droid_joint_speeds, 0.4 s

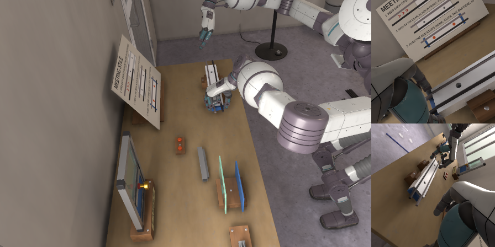R joints 103 75 -49 92 115 -76 -82, 741 -489 143, 44 0 -90, 3 100 1, 47, tips 22 12 153, 22 104 155, 9 55 93. L joints 144 26 -105 115 64 -76 95, 708 -63 61, 0 -1 -100, -100 0 0, 31, tips 25 -22 153, 22 -92 155, 9 -56 78. Torso joints 289. Base. Camera 810 965 1024, 3 -70 -71, -99 5 -10

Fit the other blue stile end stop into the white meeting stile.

[0.00, 0.00, 0.00, 0.00, 0.00, 0.00, 0.00, 0.60, 0.000, 0.000, 0.000, 0.000, 0.000, 0.000, 0.000, 0.000, 0.000, -0.01, -0.04, 0.01, -0.02, 0.00, -0.01, 0.01, 0.87, -0.003, 0.000, 0.000, 0.000, 0.000, 0.000, 0.000, 0.000, 0.000, 0.000, 0.000, 0.000, 0.002]
